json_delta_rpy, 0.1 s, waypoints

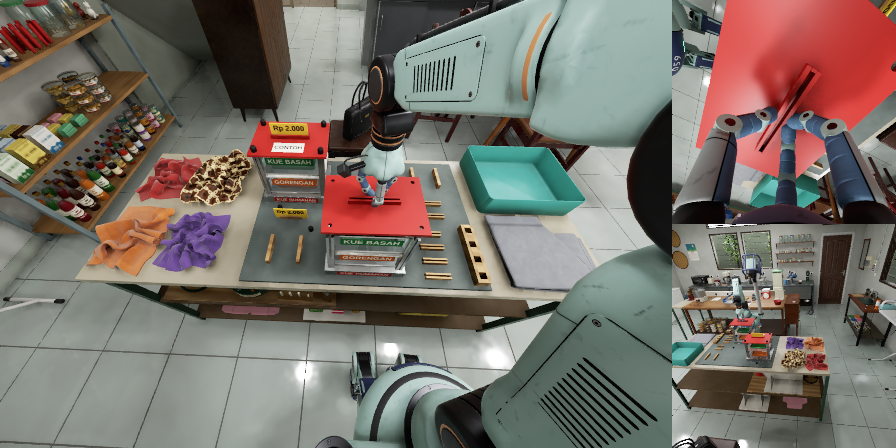R 400 136 1090, -5 0 -100, 100 -1 -5, 9, tips 0 -16 147, 6 9 144, -4 9 144. Base. Camera 43 213 1507, 55 3 -84, 5 -100 0

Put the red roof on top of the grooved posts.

{"arm": {"position": {"x": -1.7, "y": 0.2, "z": -6.0}, "rotation": {"roll": 0.1, "pitch": 0.2, "yaw": 0.0}, "grip": 0.21, "thumb": {"thumb_x": 0.0, "thumb_y": 33.6, "thumb_z": -22.5}, "index": {"index_x": -27.2, "index_y": -22.1, "index_z": -28.1}, "middle": {"middle_x": 27.6, "middle_y": -22.3, "middle_z": -27.9}}, "base": {"forward": 0.0, "left": 0.2, "turn_left": 0.0}}
